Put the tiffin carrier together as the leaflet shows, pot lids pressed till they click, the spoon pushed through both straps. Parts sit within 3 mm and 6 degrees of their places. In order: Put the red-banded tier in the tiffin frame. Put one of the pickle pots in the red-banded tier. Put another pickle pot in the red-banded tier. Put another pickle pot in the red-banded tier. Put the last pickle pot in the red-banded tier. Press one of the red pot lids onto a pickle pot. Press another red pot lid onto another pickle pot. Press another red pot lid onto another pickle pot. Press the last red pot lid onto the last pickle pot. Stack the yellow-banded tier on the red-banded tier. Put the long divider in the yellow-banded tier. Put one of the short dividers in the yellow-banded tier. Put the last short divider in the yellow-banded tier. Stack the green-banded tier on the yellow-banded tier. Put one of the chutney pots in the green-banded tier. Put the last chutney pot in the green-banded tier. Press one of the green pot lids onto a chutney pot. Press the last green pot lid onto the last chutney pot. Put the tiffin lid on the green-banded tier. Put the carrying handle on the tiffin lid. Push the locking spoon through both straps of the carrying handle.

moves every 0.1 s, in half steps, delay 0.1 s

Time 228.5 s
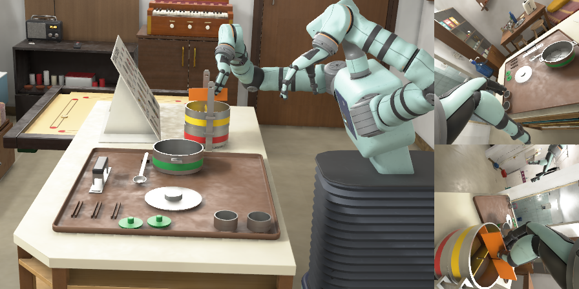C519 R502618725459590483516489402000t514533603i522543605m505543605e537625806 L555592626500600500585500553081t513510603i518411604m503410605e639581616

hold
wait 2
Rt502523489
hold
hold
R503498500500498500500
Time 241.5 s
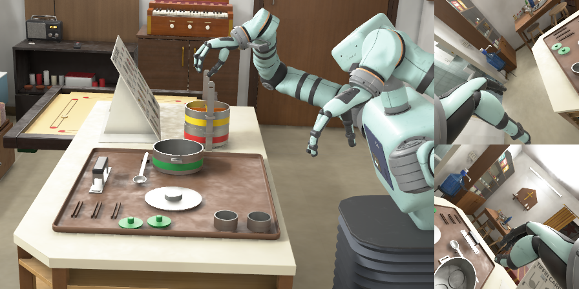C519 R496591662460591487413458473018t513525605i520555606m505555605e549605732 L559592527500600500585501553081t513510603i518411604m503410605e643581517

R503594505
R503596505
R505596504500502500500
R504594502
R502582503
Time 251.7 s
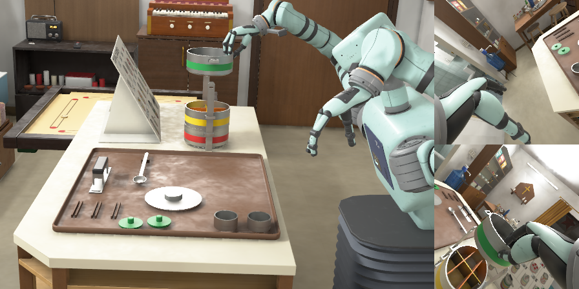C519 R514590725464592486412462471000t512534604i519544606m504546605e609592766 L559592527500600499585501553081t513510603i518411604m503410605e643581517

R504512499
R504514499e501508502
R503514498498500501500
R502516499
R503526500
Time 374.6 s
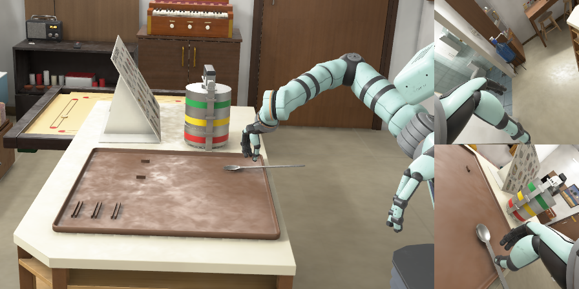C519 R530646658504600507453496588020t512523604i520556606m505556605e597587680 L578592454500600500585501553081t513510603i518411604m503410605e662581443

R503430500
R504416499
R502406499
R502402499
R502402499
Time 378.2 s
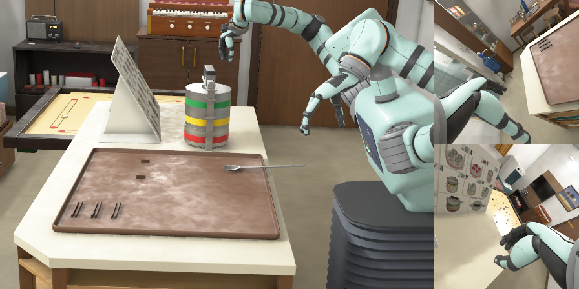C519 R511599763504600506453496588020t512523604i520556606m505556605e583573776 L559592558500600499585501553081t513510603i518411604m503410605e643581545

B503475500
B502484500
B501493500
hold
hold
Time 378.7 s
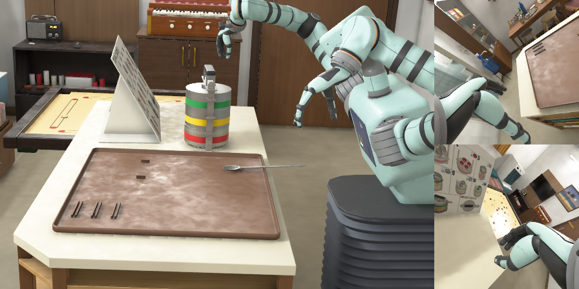C519 R509599772504600507453496588020t512523604i520556606m505556605e580573788 L557592568500600499585501553081t513510603i518411604m503410605e641581557

hold
hold
R509502489498490501500
R514506471498480501500
R519512457497472500500
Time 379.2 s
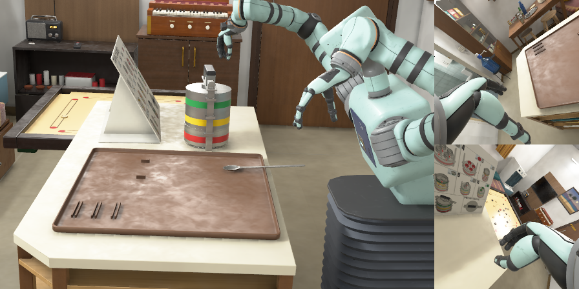C519 R510600770503600506449496586020t512523604i520556606m505556605e581573788 L557592567500600499585501553081t513510603i518411604m503410605e641581557

R523518449497466500500
R523520447497464500500e504522517
R522520448496462498500e500524514
R522520448494462499500
R523520447496462501500
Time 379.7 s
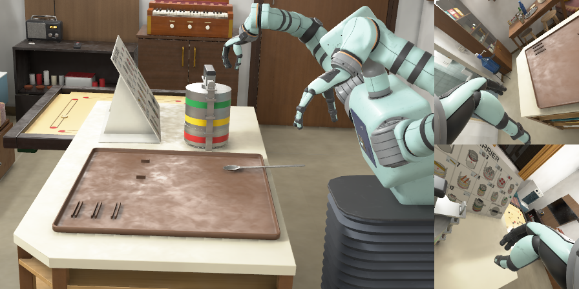C519 R516605756502600506424498565020t512523604i520556606m505556605e583578792 L557592567500600500585500553081t513510603i518411604m503410605e641581557

R525518445496462501500
R523518447494462499500
R523520447494462499500
R522522445496462498500
R521520446497464500500
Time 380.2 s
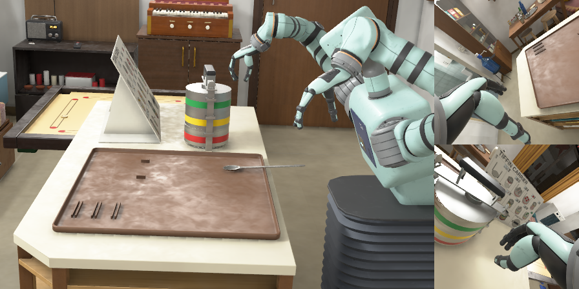C519 R523612741501600503406500534020t512523604i520556606m505556605e585581795 L557592567500600500585501553081t513510603i518411604m503410605e641582557

R522520445496464501500
R523520447494462499500
R523520447494462499500
R521520446496462501500
R518520446496462501500
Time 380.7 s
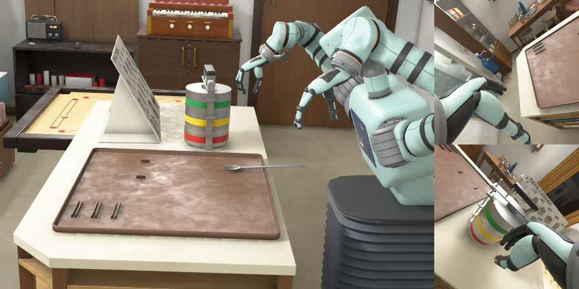C519 R530618727500600500400500499020t512523604i520556606m505556605e583583796 L557592567500600500585501553081t513510603i518411604m503410605e641582557

R515520445496462498500
R512520445496462498500
R510522444494462499500
R505522445494462499500
R502522444496462501500
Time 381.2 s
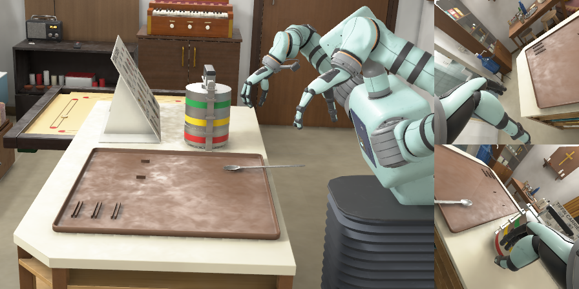C519 R534625712502600498407501464020t512523604i520556606m505556605e578584793 L557592567500600500585501553081t513510603i518411604m503410605e641582557

R500522444496462501500e462506481
R495522445496462501500e461506479
R492522444496462501500
R492522444494464499500
R492522444494464499500
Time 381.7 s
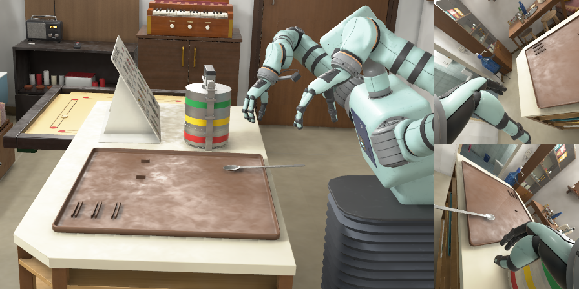C519 R534631696503600496426499433020t512523604i520556606m505556605e568586787 L557592567500600499585501553081t513510603i518411604m503410605e641581557

R492522444496462501500
R494522443496462501500
R495522445496462501500
R493522446496464501500
R492522444496464501500
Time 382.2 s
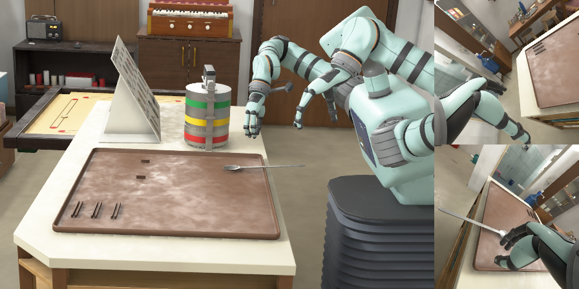C519 R533638680505600494454497411020t512523604i520556606m505556605e556592777 L557592567500600500585501553081t513510603i518411604m503410605e641581557

R492522444496462501500
R493522446496462501500
R495522447496464501500
R495518452496468501500
R496516459496474501500
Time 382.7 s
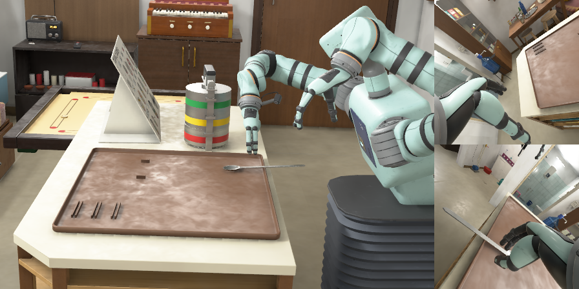C519 R531645665508599494488495401020t512523604i520556606m505556605e545602764 L557592567500600500585501553081t513510603i518411604m503410605e641581557

R499510471498482501500
R501506484498488501500
R500500493498494501500
R500498497498498501500
R502498499498498501500
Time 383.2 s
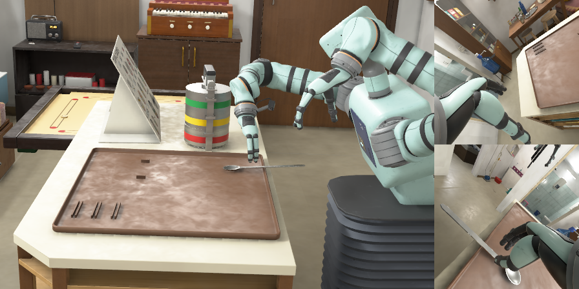C519 R531647658509599493501493400020t512523604i520556606m505556605e541608756 L557592567500600500585501553081t513510603i518411604m503410605e641581557

R502500499500498500500
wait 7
R502496503
hold
hold
hold
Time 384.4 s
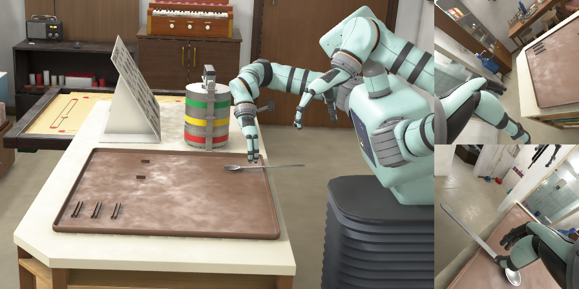C519 R531648658509599493502493400020t512523604i520556606m505556605e541609755 L557592567500600500585500553081t513510603i518411604m503410605e641581557

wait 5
R498514501
R496530501
R498528501500498500500
R501518502
R503508500
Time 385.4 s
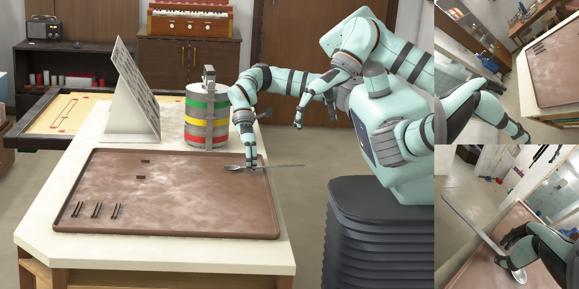C519 R530653658509599493503493400020t512523604i520556606m505556605e540612755 L557592567500600500585500553081t513510603i518411604m503410605e641581557

hold
hold
Rt500503500i500496500m500497500
Rt500505500i500494500m500495500
Ri500494500m500495500
Rt500504500i500493500m500495500
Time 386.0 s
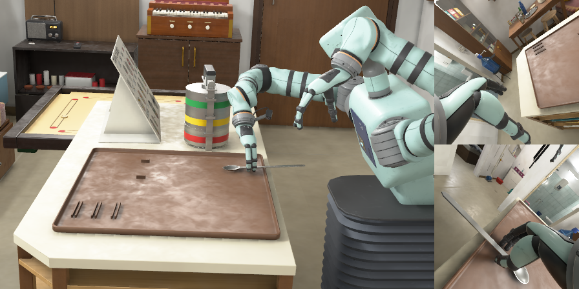C519 R530654658509599493503493400016t513525604i520553606m505554605e540613755 L557592567500600500585501553081t513510603i518411604m503410605e641581557

Rt500504500i500493500m500495500
Rt500504500i500493500m500495500
Rt500499500i499498499m500495500
Rt500502499i499496498m500499499
Rt501507498i498494498m500498499
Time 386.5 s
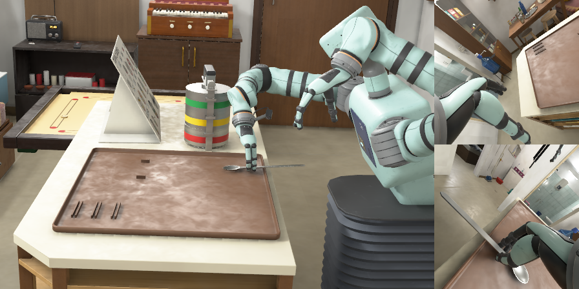C519 R530654658509599493503493400007t512527605i521547607m505547606e540613755 L557592567500600500585501553081t513510603i518411604m503410605e641581557

Rt501513497i499495498m500498498
Rt502513496m500497498
Rt502511497i500497499
R501498502
hold
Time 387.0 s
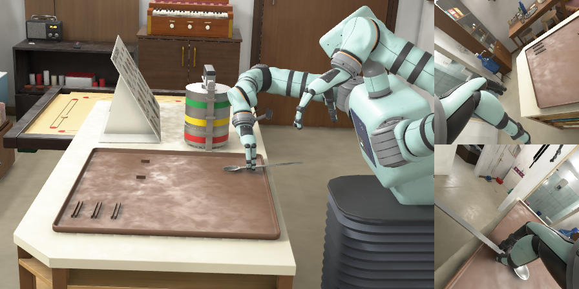C519 R530654658509599493503493400006t512527605i520544606m505546605e540613755 L557592567500600500585500553081t513510603i518411604m503410605e641581557

hold
R502472503e502480499
R502442506500502503500
R503424522502508503500
R505418545506516505500
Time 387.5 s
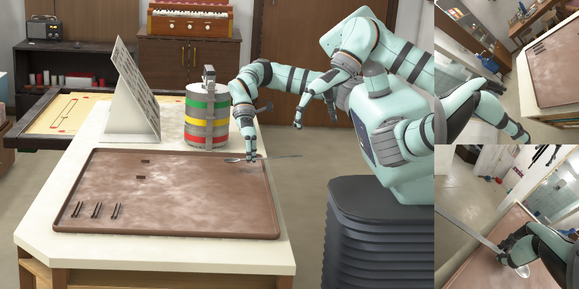C519 R530646659508599493501493400006t512527605i521543606m505547605e541608755 L557592567500600500585500553081t513510603i518411604m503410605e641581557

R505418565507524507500
R503422577509528509500
R503426581510530510500
R505426583510532510500
R503426584511532509500
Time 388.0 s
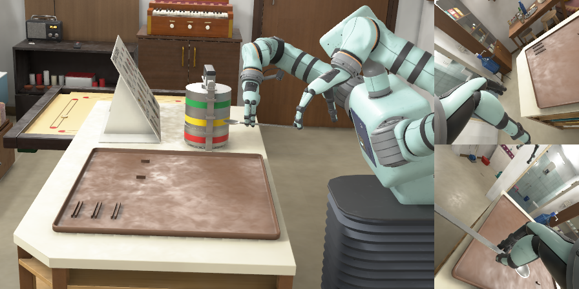C519 R529626678498600499477499403006t511527605i521543606m505547605e551592770 L557592567500600500585500553081t513510603i518411604m503410605e641581557

R500430583511530509500
R492434586511532509500t504511497i499498499
R486440591513532511500
R480448593513532511500
R473454593511532509500
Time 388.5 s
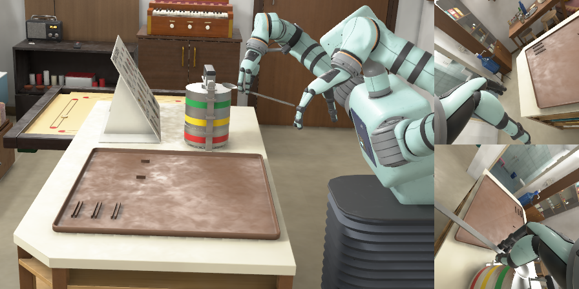C519 R525609701489599510449503414006t513527605i521544606m505547605e565582783 L557592567500600500585500553081t513510603i518411604m503410605e641581557

R468458594511532509500e535490519
R467462595513532511500e532492517
R466462598513532511500
R466460598513532511500
R465460596513532511500
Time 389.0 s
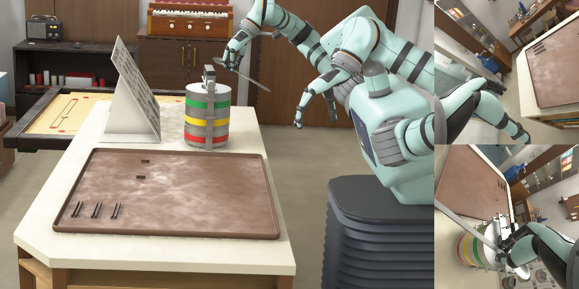C519 R513598727485596523426504433006t513527605i521544606m505547605e575580789 L557592567500600500585501553081t513510603i518411604m503410605e641581557

R467462595513532511500
R465462596513532511500
R465460596511532512500
R467460595511532512500
R467462595513532511500
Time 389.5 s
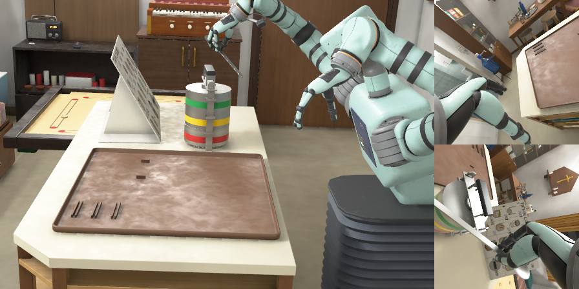C519 R502588752484592535409500458006t513527605i521544606m505547605e578580791 L557592567500600500585501553081t513510603i518411604m503410605e641581557

R465462593513532511500
R466466590513530511500e489492488
R474482575511524509500
R483500552510518507500
R491516529
